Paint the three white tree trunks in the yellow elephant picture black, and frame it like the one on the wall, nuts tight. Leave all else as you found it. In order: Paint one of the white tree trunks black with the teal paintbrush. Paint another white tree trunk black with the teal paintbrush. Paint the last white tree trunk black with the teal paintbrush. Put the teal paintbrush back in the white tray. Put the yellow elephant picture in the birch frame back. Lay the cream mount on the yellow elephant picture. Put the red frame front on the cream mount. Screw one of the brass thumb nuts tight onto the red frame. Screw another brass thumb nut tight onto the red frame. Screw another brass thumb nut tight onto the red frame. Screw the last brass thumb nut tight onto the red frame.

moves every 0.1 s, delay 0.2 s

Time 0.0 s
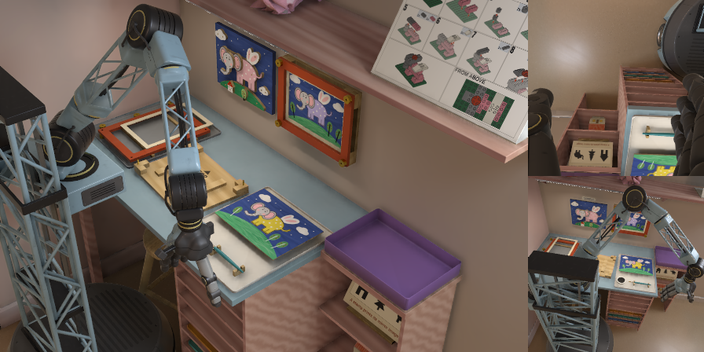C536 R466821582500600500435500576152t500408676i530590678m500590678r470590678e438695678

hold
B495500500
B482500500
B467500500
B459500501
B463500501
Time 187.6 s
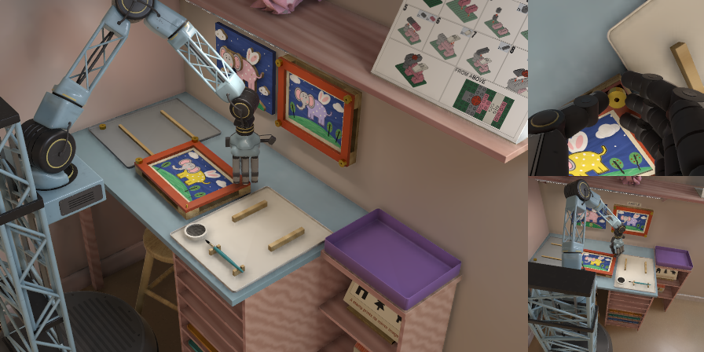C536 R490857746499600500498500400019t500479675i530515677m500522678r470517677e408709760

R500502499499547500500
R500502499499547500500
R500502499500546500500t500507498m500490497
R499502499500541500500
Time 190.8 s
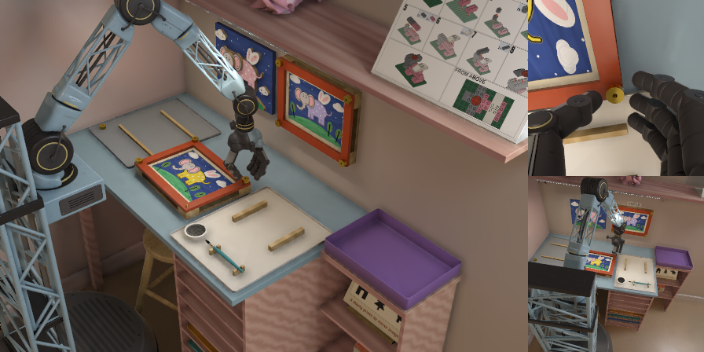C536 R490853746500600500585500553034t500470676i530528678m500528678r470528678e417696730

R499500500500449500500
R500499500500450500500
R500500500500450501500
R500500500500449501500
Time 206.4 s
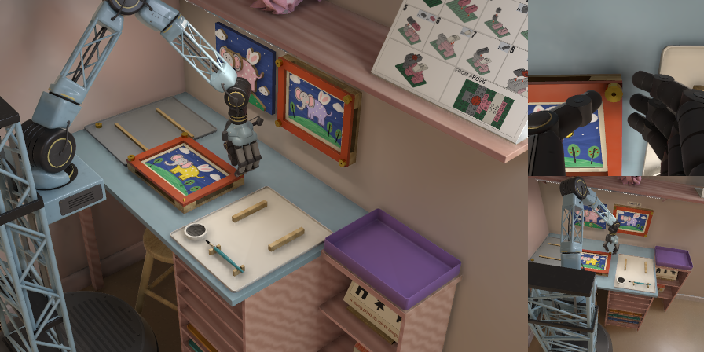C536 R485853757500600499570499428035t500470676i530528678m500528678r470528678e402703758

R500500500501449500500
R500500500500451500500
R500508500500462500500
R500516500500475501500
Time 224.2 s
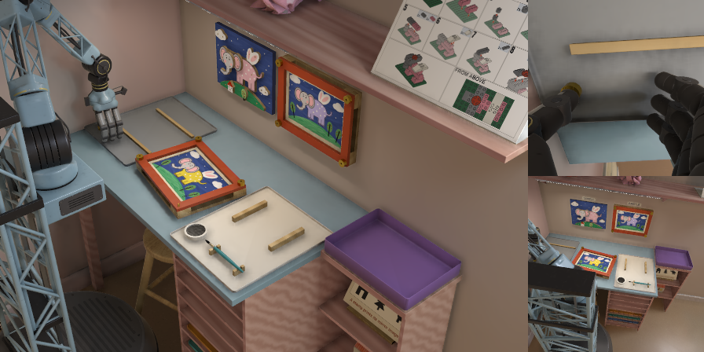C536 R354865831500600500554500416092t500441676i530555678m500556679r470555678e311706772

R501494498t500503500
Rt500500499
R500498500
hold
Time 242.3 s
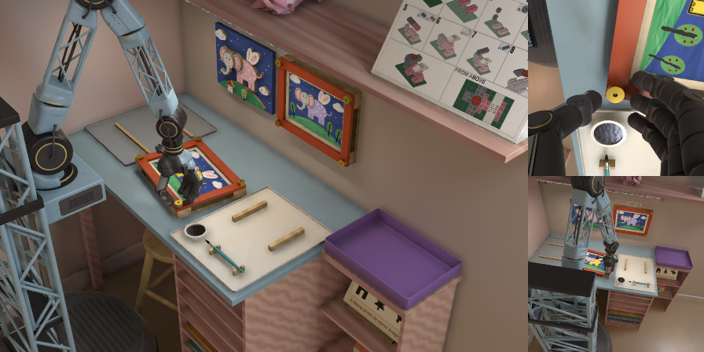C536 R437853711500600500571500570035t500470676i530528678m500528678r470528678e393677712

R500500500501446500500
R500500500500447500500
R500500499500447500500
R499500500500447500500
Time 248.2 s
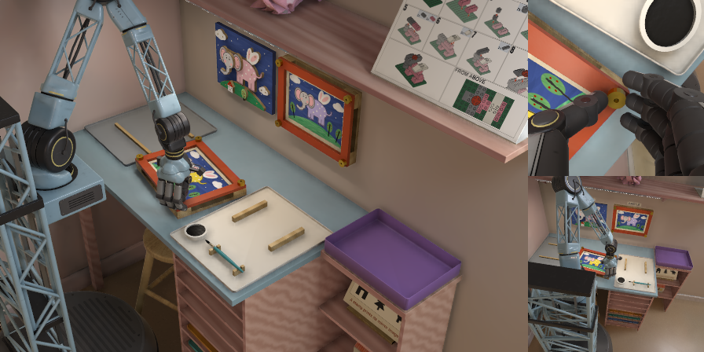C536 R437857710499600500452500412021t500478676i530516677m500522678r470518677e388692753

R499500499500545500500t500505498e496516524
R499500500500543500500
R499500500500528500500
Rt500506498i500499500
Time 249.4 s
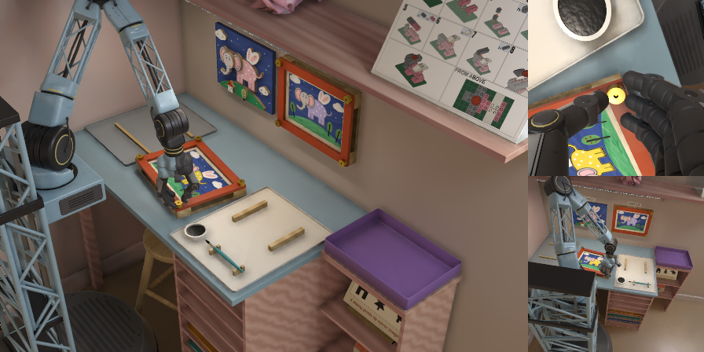C536 R437854710500600500402500481020t500478676i530517677m500522678r470518677e383699765

R500500499500454500500t500493500i500510501m500506500r500508501e504486477
R500499500499453500500m500503500
R500500501499452500500t500497500
R500500500500452500500
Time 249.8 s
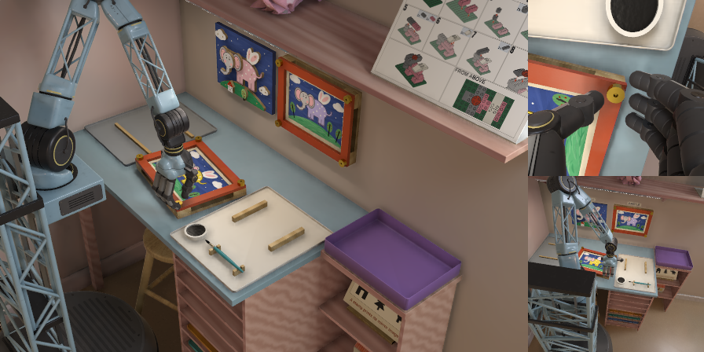C536 R437853710500600500434500425032t500472676i530526678m500528678r470526678e384692755

R500500499500452500500r500501500
R500499500500451500500
R500499500500451501500
R500500500500450501500
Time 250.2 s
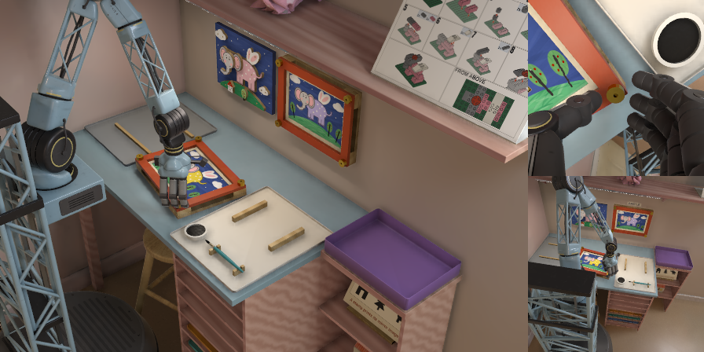C536 R437853710500600499501499400035t500470676i530528678m500528678r470527678e386686743

R500500500500449500500
R500500500501447500500
R500500500501447500500e506494477
R500500500500447500500
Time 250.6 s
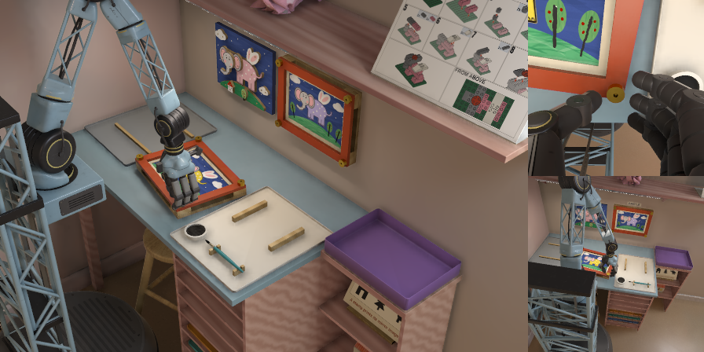C536 R437853710500600499570499429035t500470676i530528678m500528678r470528678e388681732

R500499500500447500500
R500499500500447500500
R500500499500447501500
R500500500500446501500
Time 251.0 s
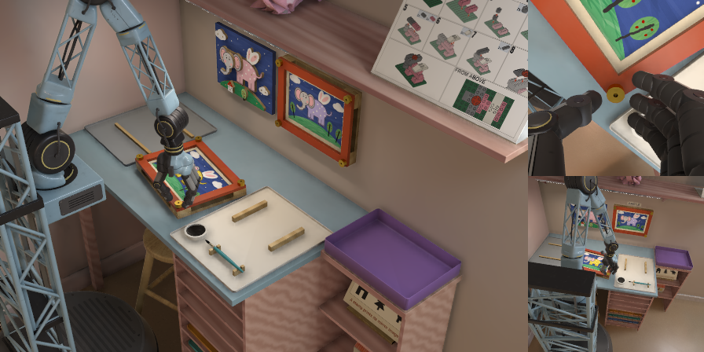C536 R437853711500600500600500501035t500470676i530528678m500528678r470528678e391679722

R500500500500446500500
R500500500500447500500
R499500500500447500500
R500500500501447500500
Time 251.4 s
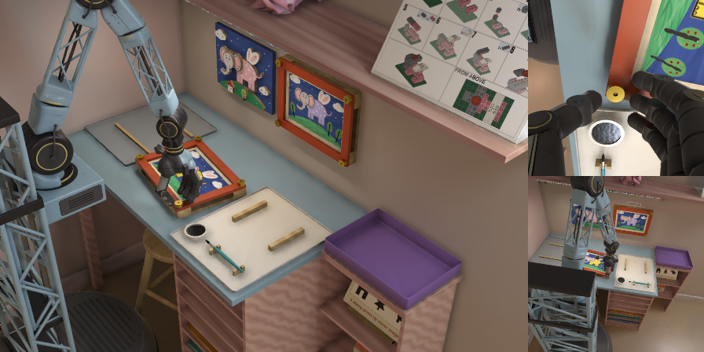C536 R437853711500600499568500573035t500470676i530528678m500528678r470528678e393677713

R500499500501447500500
R500499500500447500500
R500500500500447500500
R500501500500447500500e504500487
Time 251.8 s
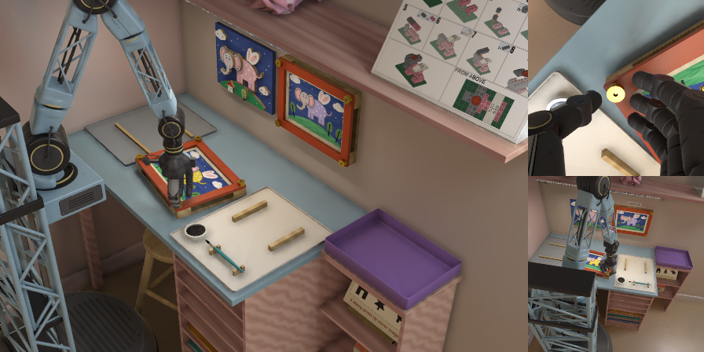C536 R437853711500600500494500600035t500470676i530528678m500528678r470528678e395676704

R500500499500447500500
R499500500500447500500
R500500500500447500500
R500500500500447500500
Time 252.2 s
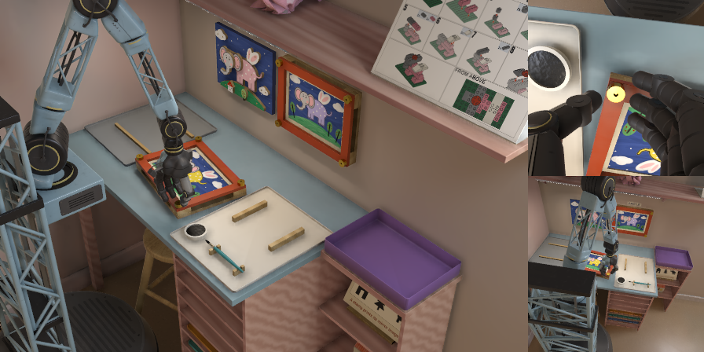C536 R437853711500600500424500565035t500470676i530528678m500528678r470528678e397676698

R500505500500457500500
R500513500500472500500
R500513500500486500500
hold
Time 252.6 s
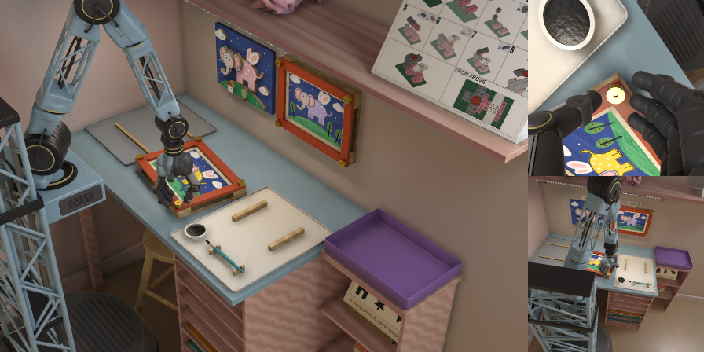C536 R437855711500600500400500501035t500470676i530528678m500528678r470528678e399677691

hold
hold
hold
R500500500
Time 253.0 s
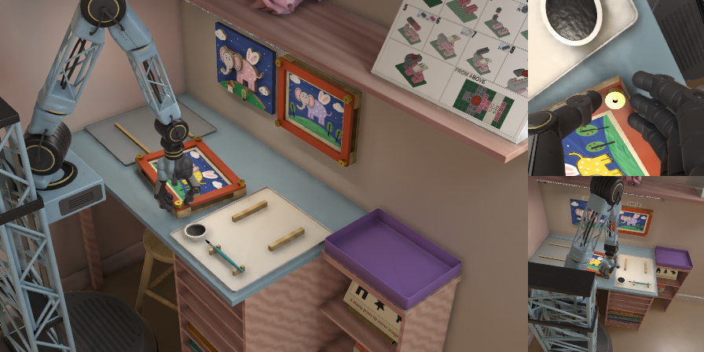C536 R437857711500600500400500493034t500470676i530528678m500528678r470528678e403679691

Rt500502500i500497500m500497500r500498500
R501500500t500505500i500495500m500495500r500495500
Ri500495500m500495500
Rt500505500i500495500m500495500r500495500
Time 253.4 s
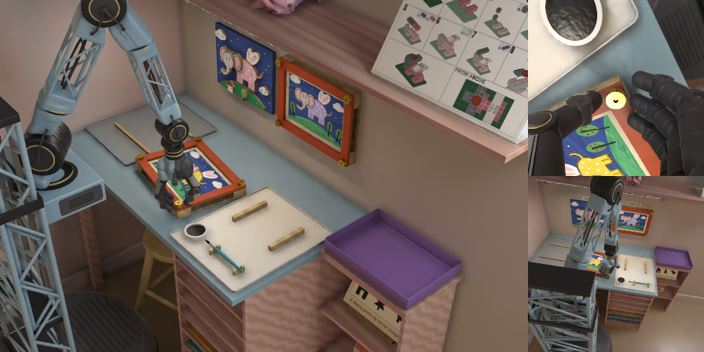C536 R437857711500600500400500493032t500471676i530526678m500526678r470527678e403679692

Rt500505500i500495500m500495500r500495500
Rt500501500i500499500m500499500r500499500
Rt500502499i500500499m500498499
Rt500504498i500499499m500497498r500499499
Rt500506498i500498499m500495498r500498499
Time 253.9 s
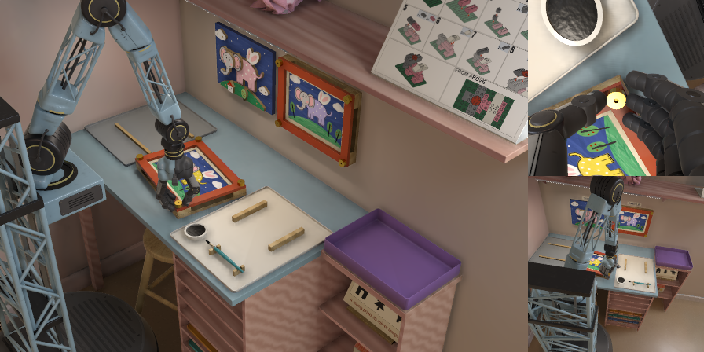C536 R437857711500600500400500493022t500477675i530520677m500522678r470521677e403679691

hold
R500499500500503500500i500498500m500495499r500498500
R500499500500507500500t500506499i500498500
R499500500500515500500m500494499
R499500500500532500500t500506498r500499499
R499500500500546500500t500506498i500498500m500493498r500498500
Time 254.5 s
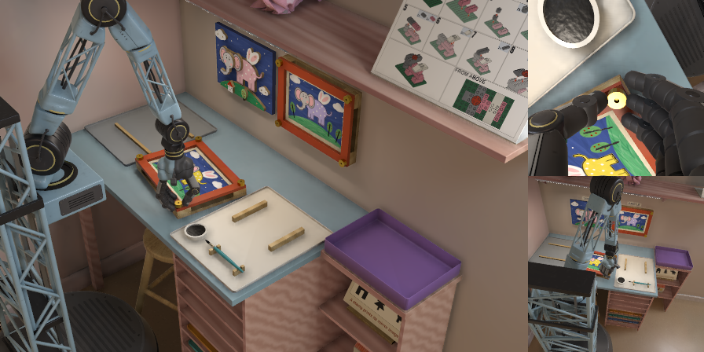C536 R437857711500600500400500501022t500478675i530518677m500523678r470519677e403679692

R500500501500551500500
R500500501500551500500e495499520
R500500500500552500500
R500500501500552500500
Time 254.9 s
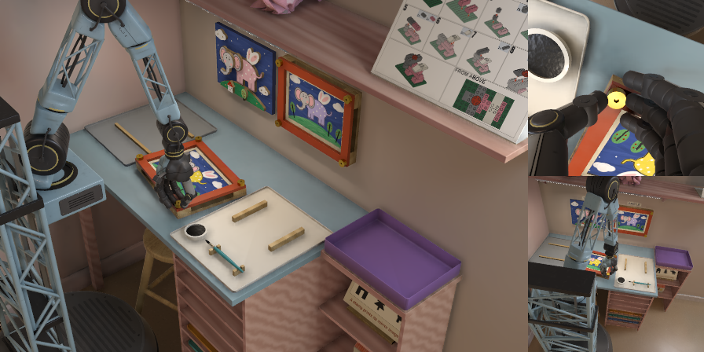C536 R437857711500600500423500563021t500478676i530516677m500522678r470517677e402679697

R500500501500552500500
R500499501500552500500
R500499501500551500500
R500500501500551500500t500507498e496502521
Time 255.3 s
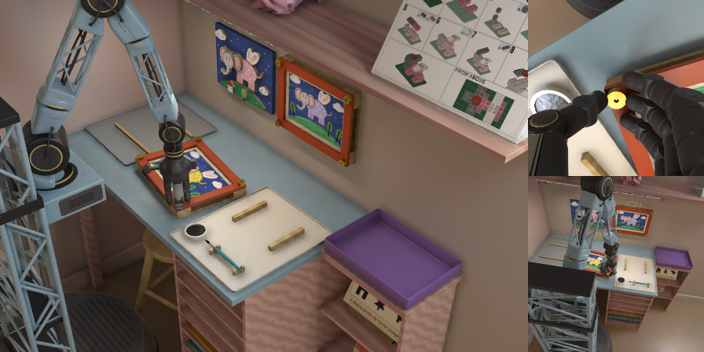C536 R437857711500600500490500599021t500478676i530516677m500522678r470517677e400679705

R501500501500552500500
R501500501500552500500
R501500500500552500500
R501500500500551500500
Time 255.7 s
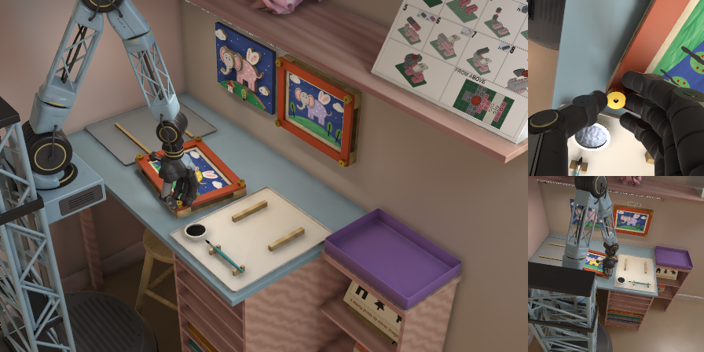C536 R437857711500600500563500578021t500477676i530516677m500522678r470517677e398679713

R501500501500551500500
R501500500500552500500e494505525
R501500500500552500500
R501500500499551500500
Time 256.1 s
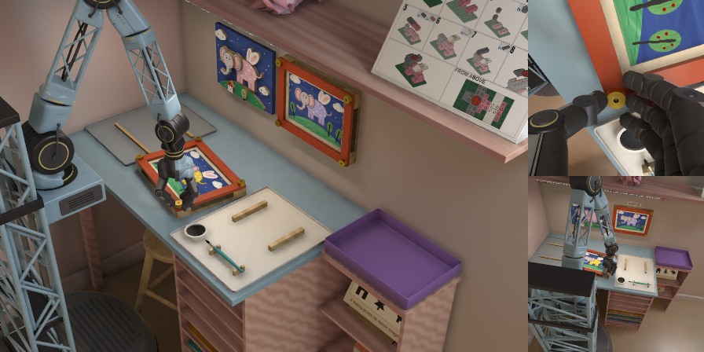C536 R437857711500600500599500511021t500477676i530516677m500522678r470517677e396680720

R501500499499551500500
R500500500500552500500
R500500500500551499500
R500500499499549500500i500499500r500499500e493510528
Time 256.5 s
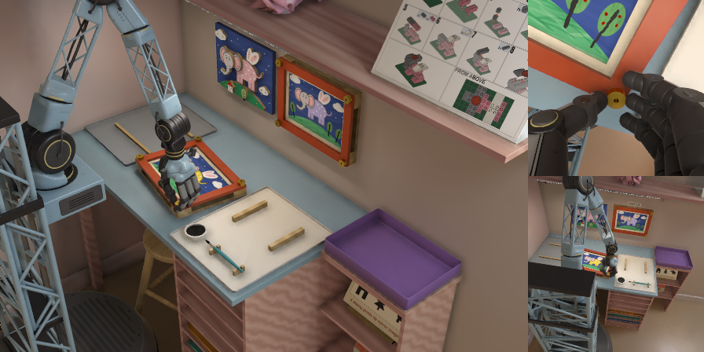C536 R437857711499600500578500438021t500478676i530516677m500522678r470517677e393683731

R500500500499549500500
R500500500500549500500e494512529
R500500499500548500500
R500500499499546500500t500506498r500501500
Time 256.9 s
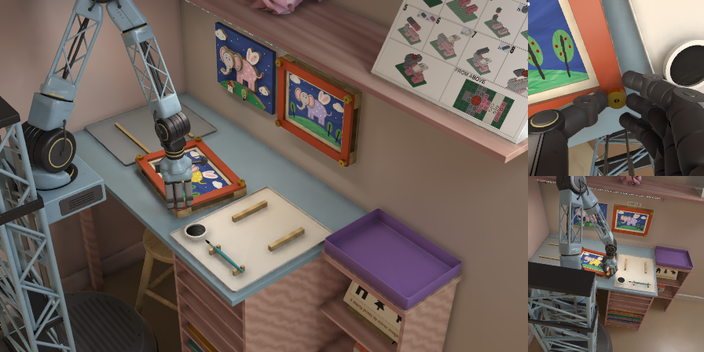C536 R437857711500600499515499401021t500478676i530515677m500522678r470516677e391687742

R500500499499532500500i500501500m500493499
R499500499500513500500t500505498
hold
Rm500494498
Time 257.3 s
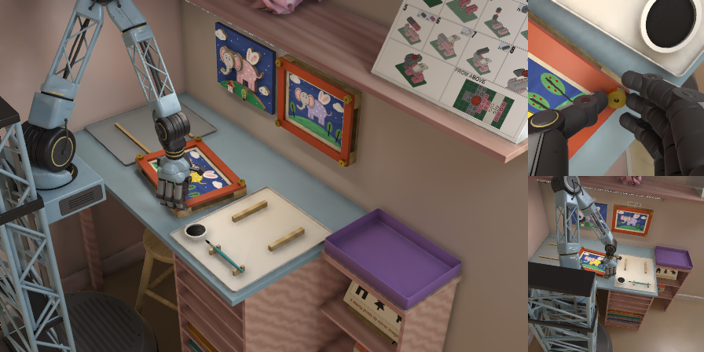C536 R437857710499600499460499408021t500478676i530515677m500522679r470517677e388692752

R500499500m500495498
R500494500500498500500t500502499m500498499
R500487499500496500500t500499500m500500501
R500488499500482500500i500501500m500501500r500501500
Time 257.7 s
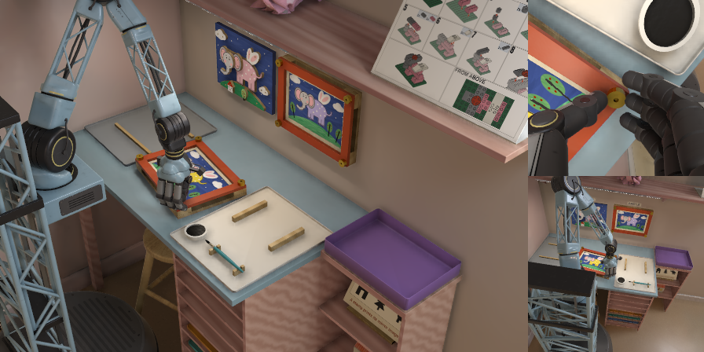C536 R437857710499600499460499408021t500477676i530516677m500522679r470517677e388692752

R500495500500465500500t500496501i500505501m500504500r500505501e498488481
R501500500500454500500t500493500i500510500m500506499r500509500e504488477
R500500500500451500500t500493500i500510500m500506499r500510500
R500499500500450500500i500507500r500507500
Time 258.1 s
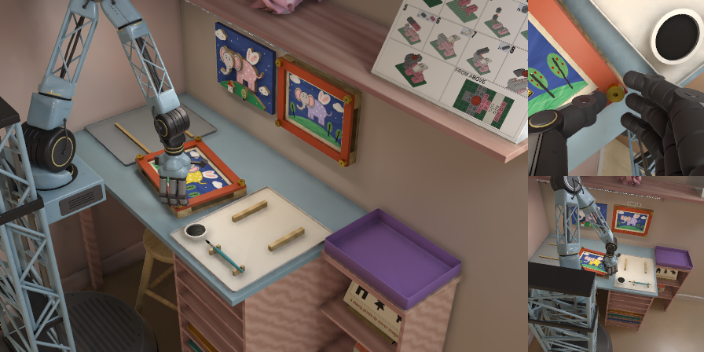C536 R437853710500600499495499400024t500476676i530519677m500523679r470519678e385687747

R500500500500449500500i500504501
R500500500500448500500
R500500500500448500500
R500499500500448500500
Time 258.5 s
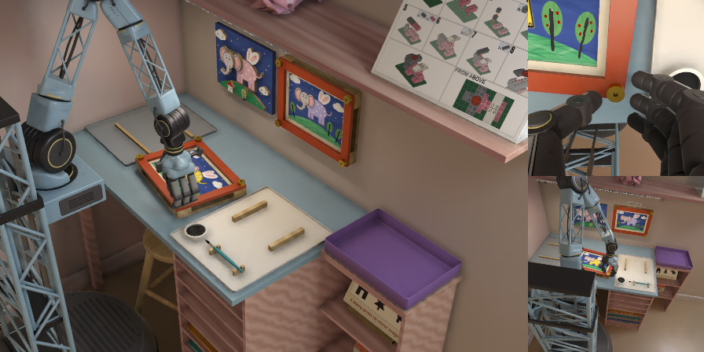C536 R437853710500600499566499425035t500470676i530527678m500528678r470528678e388682735

R500499500500448501500
R500500500500448501500e505496481
R500500500501448500500
R500500500501448500500
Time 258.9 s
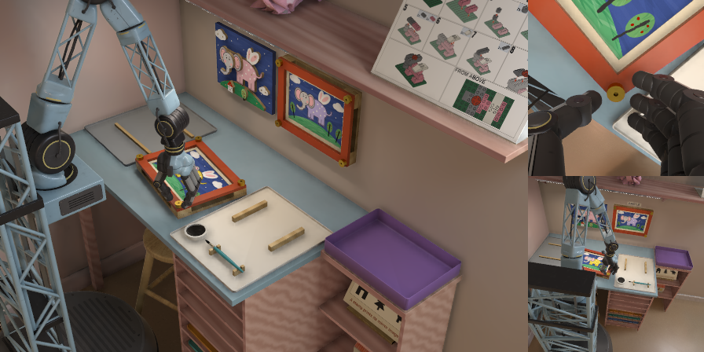C536 R437853711500600499600500494035t500470676i530528678m500528678r470528678e390679724

R500500500500448500500
R500504500500456500500
R500511500500470500500
R500513500500484500500
